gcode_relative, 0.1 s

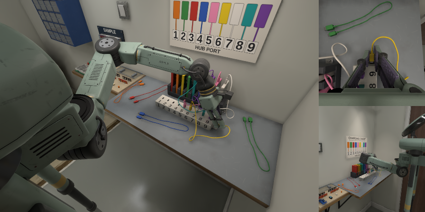R 644 -268 61, 1 -50 -86, -100 -1 0, 12. Base. Camera 168 -330 534, 58 47 -66, 60 -80 -4

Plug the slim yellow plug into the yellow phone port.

G91 G1 X0.1 Y3.8 Z1.2 A0.0 B0.2 C0.0 S9.2
